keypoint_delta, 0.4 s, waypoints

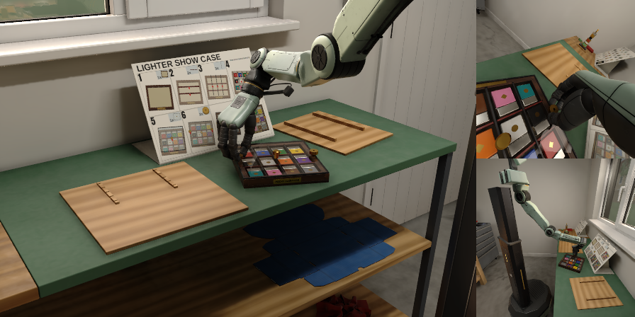R 7 578 1370, 1 100 0, -71 0 -70, 15, tips 18 40 148, 31 74 149, 8 74 149, -13 48 75. Base. Camera 629, 0 40 92, 100 -1 0

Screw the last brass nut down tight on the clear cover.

R500499498495500480505500521t503513497i498494498m499494498r500501495 B500500500
